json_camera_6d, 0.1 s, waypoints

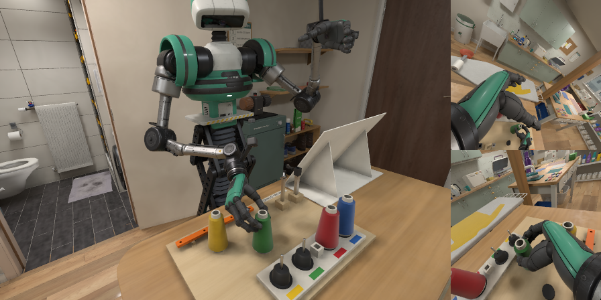R 89 179 540, 63 73 -26, -63 29 -72, 35, tips 15 20 124, 24 70 125, 6 71 125, -9 40 60, -21 40 55. L 258 -298 560, -68 54 -51, -70 -26 66, 96, tips 15 12 123, 21 -106 124, 4 -106 125, -13 -107 122, -28 -104 102. Base. Camera 464, -5 -93 -36
{"right": {"position": [0.089, 0.179, 0.540], "rotation": [0.446, -0.617, -0.648, -0.633, 0.295, -0.716], "gripper": 0.035, "thumb": [0.015, 0.020, 0.124], "index": [0.024, 0.070, 0.125], "middle": [0.006, 0.071, 0.125], "ring": [-0.009, 0.040, 0.060], "little": [-0.021, 0.040, 0.055]}, "left": {"position": [0.258, -0.298, 0.560], "rotation": [-0.222, -0.804, -0.552, -0.703, -0.261, 0.661], "gripper": 0.096, "thumb": [0.015, 0.012, 0.123], "index": [0.021, -0.106, 0.124], "middle": [0.004, -0.106, 0.125], "ring": [-0.013, -0.107, 0.122], "little": [-0.028, -0.104, 0.102]}, "base": [0.000, 0.000, 0.000]}

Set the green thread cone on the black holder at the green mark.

{"right": {"position": [0.090, 0.168, 0.534], "rotation": [0.446, -0.614, -0.651, -0.640, 0.290, -0.712], "gripper": 0.021, "thumb": [0.016, 0.039, 0.121], "index": [0.023, 0.060, 0.123], "middle": [0.006, 0.063, 0.122], "ring": [-0.009, 0.040, 0.058], "little": [-0.021, 0.041, 0.053]}, "left": {"position": [0.258, -0.298, 0.560], "rotation": [-0.220, -0.804, -0.552, -0.704, -0.261, 0.660], "gripper": 0.096, "thumb": [0.015, 0.012, 0.123], "index": [0.021, -0.106, 0.124], "middle": [0.004, -0.106, 0.125], "ring": [-0.013, -0.107, 0.122], "little": [-0.028, -0.104, 0.102]}, "base": [0.000, 0.000, 0.000]}
